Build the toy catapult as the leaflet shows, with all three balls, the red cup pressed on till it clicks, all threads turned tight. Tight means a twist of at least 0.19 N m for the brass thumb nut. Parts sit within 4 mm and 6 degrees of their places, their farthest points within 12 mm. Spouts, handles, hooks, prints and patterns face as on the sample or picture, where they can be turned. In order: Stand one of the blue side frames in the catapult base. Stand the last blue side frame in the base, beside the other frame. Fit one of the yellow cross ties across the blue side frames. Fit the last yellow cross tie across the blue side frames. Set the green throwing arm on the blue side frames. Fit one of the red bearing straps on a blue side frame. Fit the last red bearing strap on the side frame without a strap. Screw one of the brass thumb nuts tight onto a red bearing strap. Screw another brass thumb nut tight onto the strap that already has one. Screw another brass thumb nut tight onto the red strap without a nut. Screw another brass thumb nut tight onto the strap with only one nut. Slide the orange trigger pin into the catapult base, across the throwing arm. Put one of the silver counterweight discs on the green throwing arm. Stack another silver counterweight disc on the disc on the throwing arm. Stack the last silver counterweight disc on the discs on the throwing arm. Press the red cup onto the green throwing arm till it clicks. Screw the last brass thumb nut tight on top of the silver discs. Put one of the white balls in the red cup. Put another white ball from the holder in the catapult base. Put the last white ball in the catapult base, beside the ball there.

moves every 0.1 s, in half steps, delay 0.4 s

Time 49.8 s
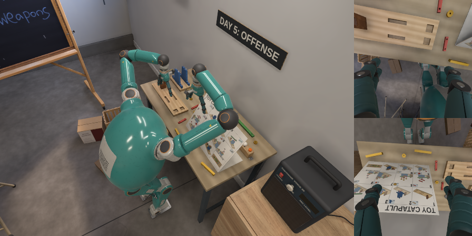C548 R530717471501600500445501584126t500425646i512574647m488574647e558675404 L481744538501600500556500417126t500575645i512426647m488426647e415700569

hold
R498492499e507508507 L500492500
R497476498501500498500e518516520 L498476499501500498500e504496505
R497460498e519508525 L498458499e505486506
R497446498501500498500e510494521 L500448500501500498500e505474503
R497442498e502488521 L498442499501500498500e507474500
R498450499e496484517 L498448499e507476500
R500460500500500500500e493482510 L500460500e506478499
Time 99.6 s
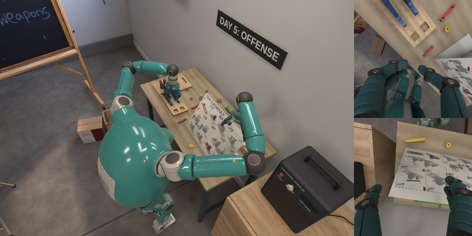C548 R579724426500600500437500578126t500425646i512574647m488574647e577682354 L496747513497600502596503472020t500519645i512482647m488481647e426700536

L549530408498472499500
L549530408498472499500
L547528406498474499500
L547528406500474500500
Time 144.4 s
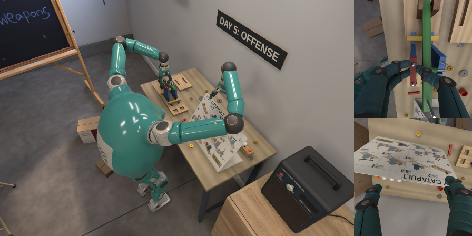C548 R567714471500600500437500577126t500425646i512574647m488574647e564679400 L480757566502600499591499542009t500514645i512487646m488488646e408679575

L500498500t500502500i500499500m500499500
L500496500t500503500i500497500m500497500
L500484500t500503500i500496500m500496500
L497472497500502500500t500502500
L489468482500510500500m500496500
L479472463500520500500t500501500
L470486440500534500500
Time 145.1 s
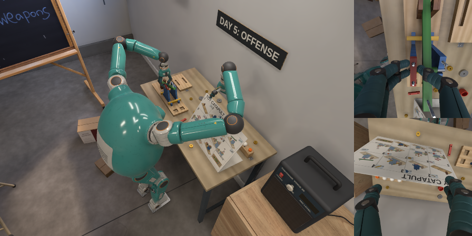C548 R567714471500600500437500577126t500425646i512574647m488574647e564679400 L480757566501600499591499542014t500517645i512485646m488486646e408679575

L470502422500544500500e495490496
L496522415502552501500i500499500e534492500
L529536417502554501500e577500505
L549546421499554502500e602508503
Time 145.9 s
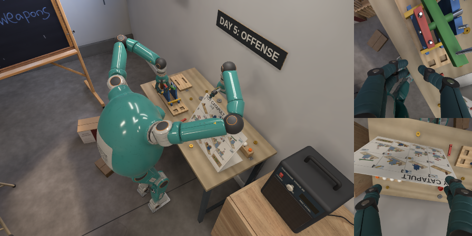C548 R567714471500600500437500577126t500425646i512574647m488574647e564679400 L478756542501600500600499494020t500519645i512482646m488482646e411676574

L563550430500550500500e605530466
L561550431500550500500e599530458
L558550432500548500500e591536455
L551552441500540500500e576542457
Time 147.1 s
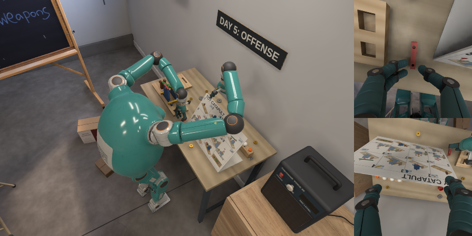C548 R567714471500600500437500577126t500425646i512574647m488574647e564679400 L509787507499600501560501420020t500519645i512482646m488482646e468695558

L502520501
L502528501t500502500
L502528501
L500526500
L500520500
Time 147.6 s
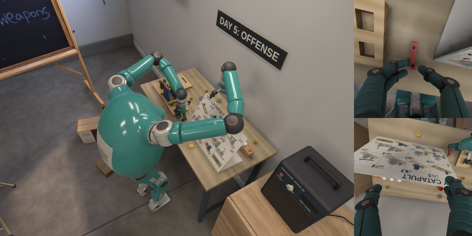C548 R567714471500600500437500577126t500425646i512574647m488574647e564679400 L509788507499600501560501420021t500519645i512481646m488481646e468696558

L500510500
L500504500
hold
Lt500501501
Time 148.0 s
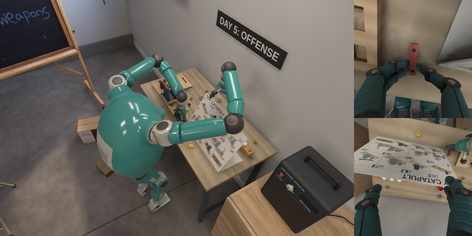C548 R567714471500600500437500577126t500425646i512574647m488574647e564679400 L510794507499600501560501420024t500521645i512480646m488480647e469701557

L499502502500500500500t500498501i500503500m500504500
Lt500497500i500504500m500505500
L499502502498500499500t500496500
Lt500495500i500504500m500505500
Lt500495500i500504500m500505500
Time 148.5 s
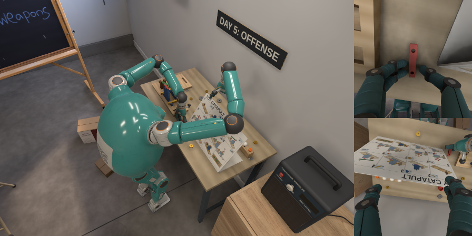C548 R567714471500600500437500577126t500425646i512574647m488574647e564679400 L510795507499600501560501420024t500521645i512480646m488480646e469701557

Lt500495500i500504500m500505500
Lt500495500i500504500m500505500
Lt500500499i500501500m500501500
Lt500496498i500502499m500503498
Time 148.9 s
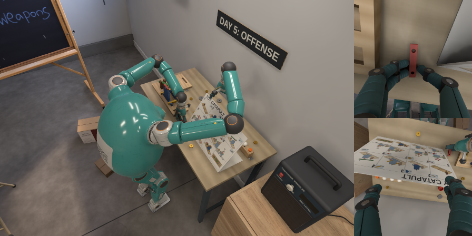C548 R567714471500600500437500577126t500425646i512574647m488574647e564679400 L510795507500600500560500420015t500517645i512484646m488485647e468701558

Lt500491496i500506498m500506497
Lt500487495i500508497m500508497
hold
Lm500509497
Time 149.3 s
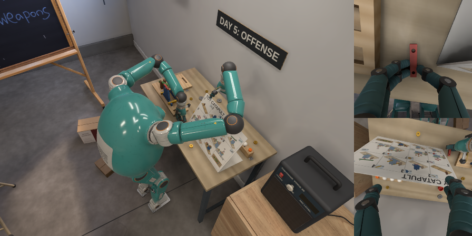C548 R567714471500600500437500577126t500425646i512574647m488574647e564679400 L510795507500600500560500420012t500516646i512486647m488488647e468701558

hold
L500492500i500508497
L500480500
L500458506500504500500
L501442514500510500500
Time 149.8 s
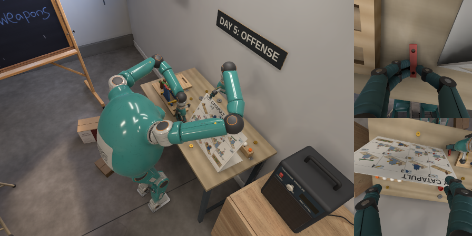C548 R567714471500600500437500577126t500425646i512574647m488574647e564679400 L510795507500600500560500420009t500514645i512487646m488488646e468701558

L502438541500526500500
L502442565500542500500
L503442579500552500500e447462531
L505440583500556500500e444464529
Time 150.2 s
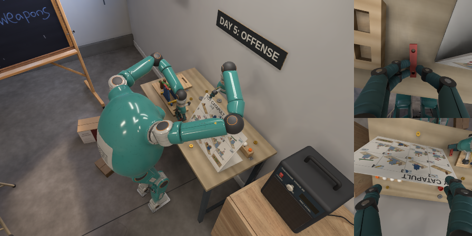C548 R567714471500600500437500577126t500425646i512574647m488574647e564679400 L510789508500600500558500418009t500514645i512487646m488488647e467698559

L504438588500560500500e443472527
L504440588499560502500e448478524
L504440588499558502500
L505438586500558500500
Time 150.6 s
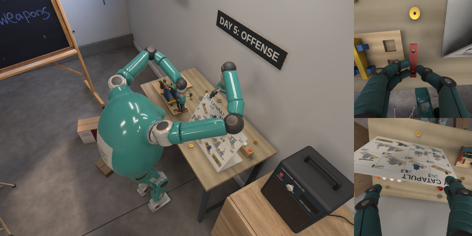C548 R567714471500600500437500577126t500425646i512574647m488574647e564679400 L510775522500600500529500404009t500514645i512487646m488488647e458690564

L505438586501560498500
L503442586500560500500
L500440587500560500500
L493444586500562500500
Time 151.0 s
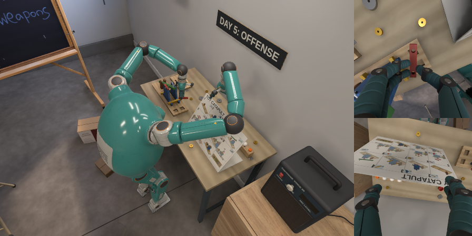C548 R567714471500600500437500577126t500425646i512574647m488574647e564679401 L511762541500600499486499401009t500514645i512487646m488488647e446685570

L466458576500564500500e451490511
L437476565500564500500e432494515
L428498547500554500500e427498514
L437520530500542500500e437508512
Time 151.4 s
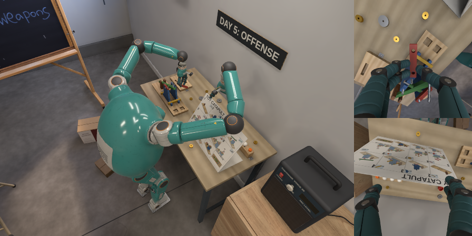C548 R567714471500600500437500577126t500425646i512574647m488574647e564679400 L511748560500600500445500417009t500514645i512487646m488488647e439683572

L463532516500524500500
L488532505502510501500
L497522500
L501508498500500500500
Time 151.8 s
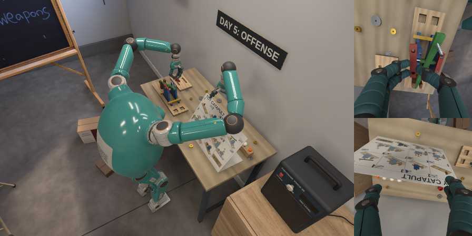C548 R567714471500600500437500577126t500425646i512574647m488574647e564679400 L498745572500600499415500447009t500514645i512487646m488488647e426682575

hold
L500500500
hold
L498500499503502497500
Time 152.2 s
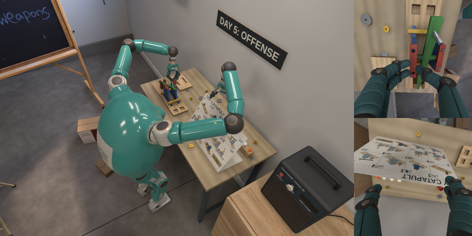C548 R567714471500600500437500577126t500425646i512574647m488574647e564679400 L495750574499600500411500454009t500514645i512487646m488488647e421684576

L494500498504506495500
L494500498505506494500
L496502499505504494500
L498502499503502497500t500490496m500509496
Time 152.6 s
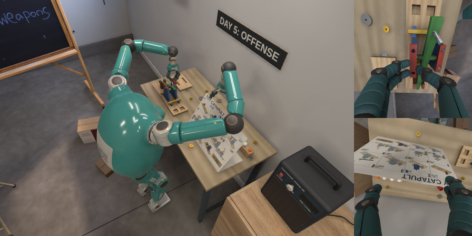C548 R567714471500600500437500577126t500425646i512574647m488574647e564679400 L495751574500600500411500454009t500514645i512487646m488488647e421684576

L500504500
L500506500
L500510500
L500510500
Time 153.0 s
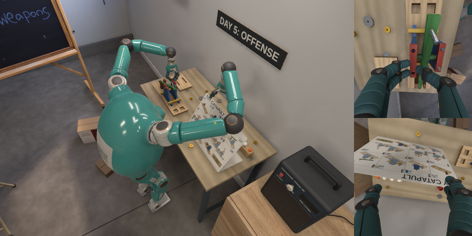C548 R567714471500600500437500577126t500425646i512574647m488574647e564679400 L494751573504600504410505457009t500514645i512487646m488488647e418684577

L500510500
L500510500
L500510500
L500510500
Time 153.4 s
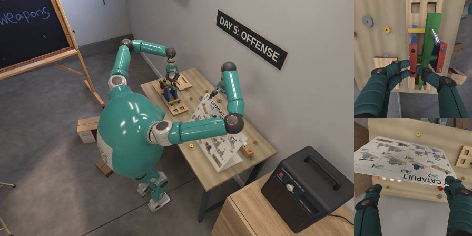C548 R567714471500600500437500577126t500425646i512574647m488574647e564679400 L494752573504600504410505457009t500514645i512487646m488488646e418684577

L500510500
L500510500
L500510500
L500510500
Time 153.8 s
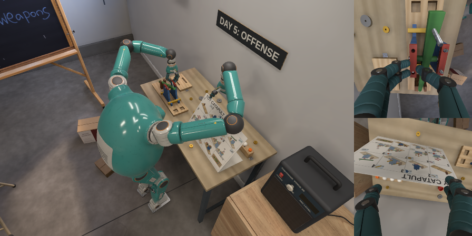C548 R567714471500600500437500577126t500425646i512574647m488574647e564679400 L494754573504600504410505457009t500514645i512487646m488488646e418685577

L500510500
hold
L500502500
hold
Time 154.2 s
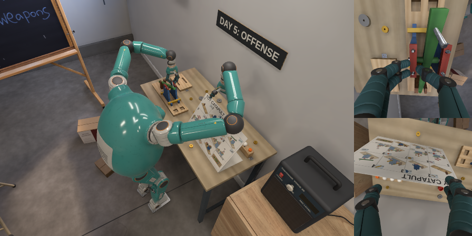C548 R567714471500600500437500577126t500425646i512574647m488574647e564679400 L494757573504600504410505457009t500514645i512487646m488488646e418686577

hold
Lt500495498i500504498m500505498
L500500500t500501500i500501500m500501500
L500498500t500502500i500498500m500499500
L500496500t500503500i500497500m500497500
L498484499t500503500i500496500m500496500
L503470500500496500500
L522466505500476500500m500496500
L543474511498452499500t500501500e541486493
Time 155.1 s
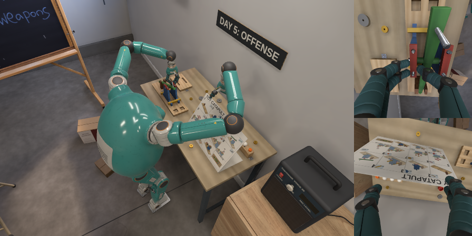C548 R567714471500600500437500577126t500425646i512574647m488574647e564679400 L494757573504600504410505457013t500516645i512486646m488487646e418687577

L560486509496432499500
L567500507496422499500
L562512495497418500500i500499500
L552518482498416499500
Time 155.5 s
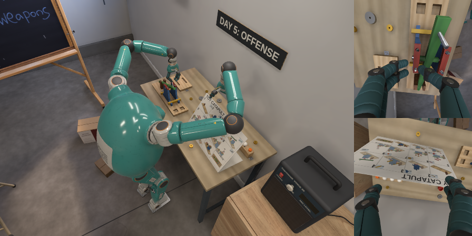C548 R567714471500600500437500577126t500425646i512574647m488574647e564678400 L497751574504600504416505447019t500519645i512482646m488483646e420685577

L543526465498416499500e546502486
L536532452498416499500e544502485
L534536445498416499500e541504485
L534536442498416499500
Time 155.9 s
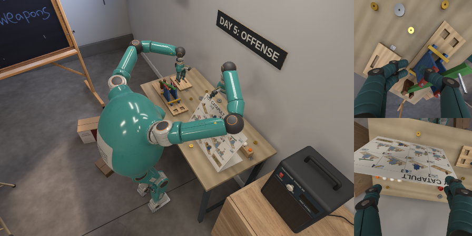C548 R567714471500600500437500577126t500425646i512574647m488574647e564679400 L510752574502600502459503409020t500519645i512482646m488482646e433685574

L532538441497416500500
L532536441498416499500
L531538442498416499500
L531538442497414500500
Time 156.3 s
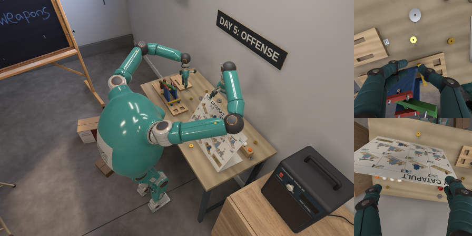C548 R567714471500600500437500577126t500425646i512574647m488574647e564679400 L519759564502600502521502402020t500519645i512481646m488482646e444686571

L532536444497416500500e549508471
L531538442497416500500
L532538441499416502500
L531538442500416500500
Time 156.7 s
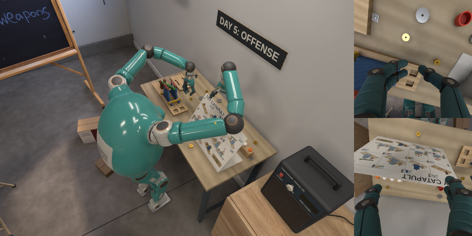C548 R567714471500600500437500577126t500425646i512574647m488574647e564679400 L526767551501600502574500433020t500519645i512481646m488482646e454689567

L530542447500420500500
L526548454499430502500
L516548469499456502500
L506538487500482500500
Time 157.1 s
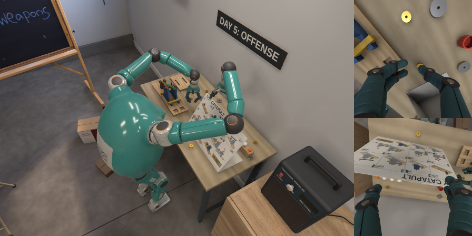C548 R567714471500600500437500577126t500425646i512574647m488574647e564679401 L533775538500600500599500490020t500519645i512481646m488482646e465691560

L501520498
hold
hold
hold
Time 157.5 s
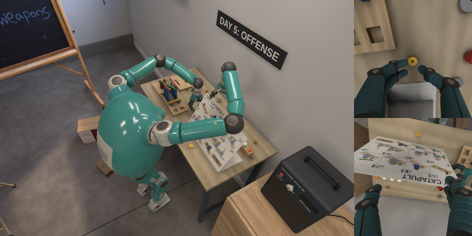C548 R567714471500600500437500577126t500425646i512574647m488574647e564679401 L537785530499600500595501531020t500519645i512481646m488482646e473697553

L500510500t500505500i500495500m500495500
L499520502
L499526502
L502526501t500502500
L503526500
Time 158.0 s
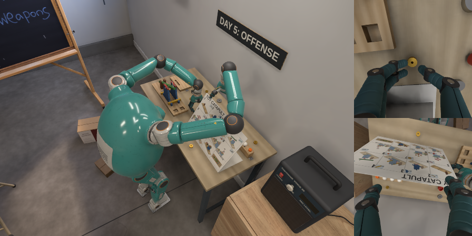C548 R567714471500600500437500577126t500425646i512574647m488574647e564679401 L537787530500600500595500532020t500519645i512481646m488482646e473698553

L501522498
hold
hold
L499502502
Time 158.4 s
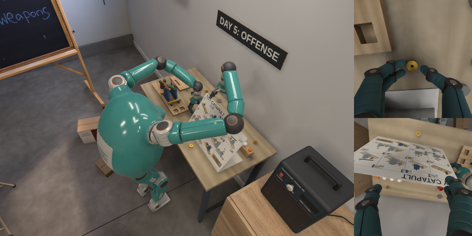C548 R567714471500600500437500577126t500425646i512574647m488574647e564679401 L537792530500600500595500532030t500524645i512477646m488477646e474702552

hold
hold
Lt500501501
Lt500496500i500505500m500505500
hold
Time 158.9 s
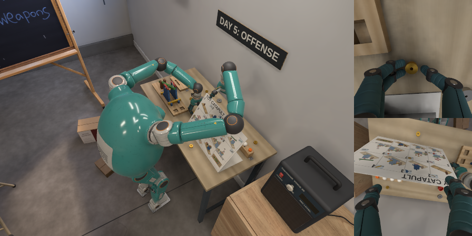C548 R567714471500600500437500577126t500425646i512574647m488574647e564679400 L538795530500600500595500532030t500524645i512477646m488477646e474703552

L500502500t500495500
Lt500495500i500505500m500505500
Lt500495500i500505500m500505500
Lt500495500i500505500m500505500
Lt500498499i500501499m500501499
Lt500494497i500503498m500503498
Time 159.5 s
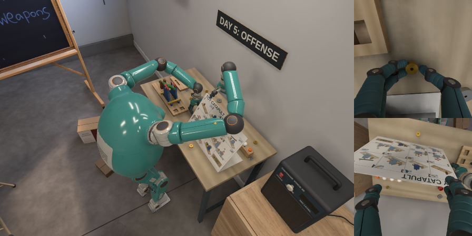C548 R567714471500600500437500577126t500425646i512574647m488574647e564679401 L538795530500600500595500532023t500521645i512481646m488481646e474703552

Lt500490496i500506497m500506497
Lt500489496i500508497m500508497
hold
hold
L500484500
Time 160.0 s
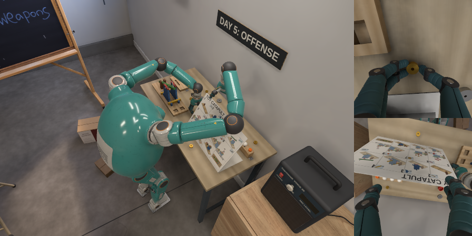C548 R567714471500600500437500577126t500425646i512574647m488574647e564679401 L538795530500600500595500532019t500519645i512483646m488484646e474703552

L497464503500498500500
L490442515500484500500
L475430529500470500500e469442524
L458428546500452500500
L448432558502440501500
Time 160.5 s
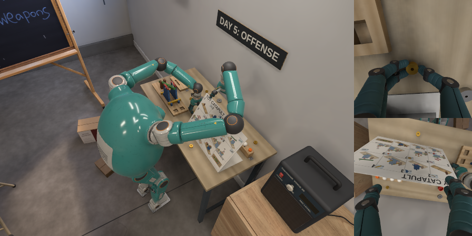C548 R567714471500600500437500577126t500425646i512574647m488574647e564679401 L537794530500600500595500532017t500518645i512484646m488484646e474703552

L444436563500434503500
L444436563499434502500
L442436561500434500500
L443434564502432501500
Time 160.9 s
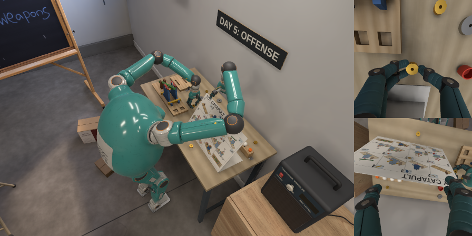C548 R567714471500600500437500577126t500425646i512574647m488574647e564679400 L532780536501600500586499551017t500518645i512484646m488484646e467691557

L444436563500434503500
L444436563500434503500
L444436563502434501500e433460508
L444438560500434500500e432464505
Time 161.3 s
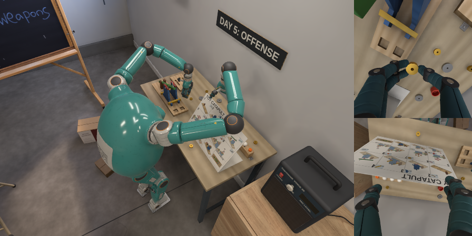C548 R567714471500600500437500577126t500425646i512574647m488574647e564679400 L520766549501600500551500586017t500518645i512484646m488484646e452680565

L441438557500432500500e431470504
L433446551500430503500
L423470526500426503500
L412496498502428501500
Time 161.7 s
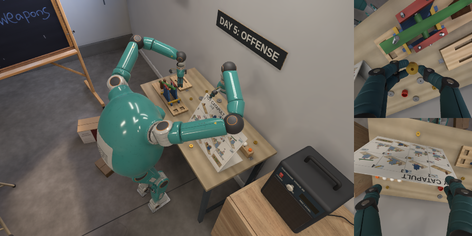C548 R567714471500600500437500577126t500425646i512574647m488574647e564679400 L507752563500600500503500600017t500518645i512484646m488484646e436672569

L419522484502440501500
L437538481500454500500
L465542486499474502500
L488536495
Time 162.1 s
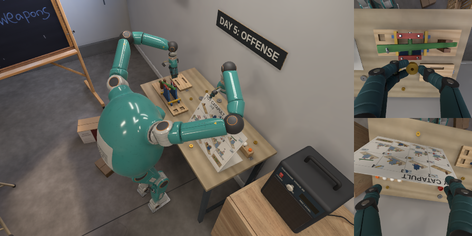C548 R567714471500600500437500577126t500425646i512574647m488574647e564679400 L492741573500600500451500587017t500518645i512484646m488484646e420666570

L498522499500498500500
hold
hold
hold
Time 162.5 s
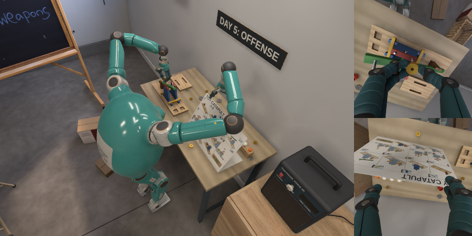C548 R567714471500600500437500577126t500425646i512574647m488574647e564679401 L479747569500600500424500566017t500518645i512484646m488484646e407668571

L500500500500500497500
L500502497
L500506497500500497500
L501510498
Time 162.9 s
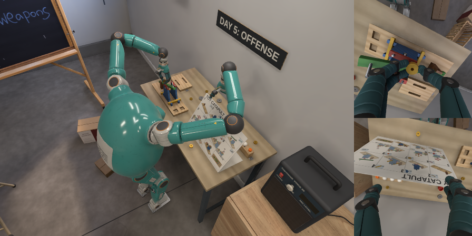C548 R567714471500600500437500577126t500425646i512574647m488574647e564679401 L478750569500600500424500565017t500518645i512484646m488484646e408669571

L500512500
L500510500
L500510500e503498500
L500510500500508500500e503498500
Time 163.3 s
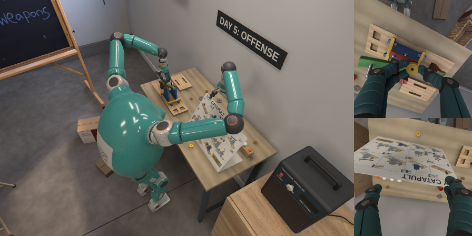C548 R567714471500600500437500577126t500425646i512574647m488574647e564679401 L478751568502600500424502565017t500518645i512484646m488484646e407669571

L500506500500548500500e502502501
L500504500500590500500
L500500500501608498500
L500500500501612498500e499504502
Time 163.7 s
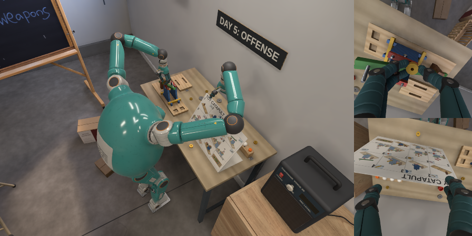C548 R567714471500600500437500577126t500425646i512574647m488574647e564679401 L478753569502600500424502565017t500518645i512484646m488484646e407670571

L500502500500612500500
L502500501502614501500
L502500501503612500500
L500502500501612498500e500506503
